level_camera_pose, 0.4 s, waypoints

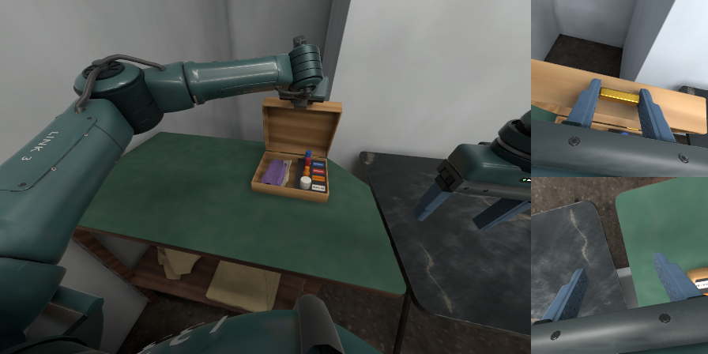R 304 231 184, 2 100 8, -98 0 21, 79. L 109 152 555, 18 48 86, 98 1 -21, 44. Base. Head 13 39. Camera 406, 0 63 78, 100 0 0
R576558296502600508402500521079 L527538389518548586598501479044 B500500500 E500500

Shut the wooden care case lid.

L526540380518551584598501478041 E501500
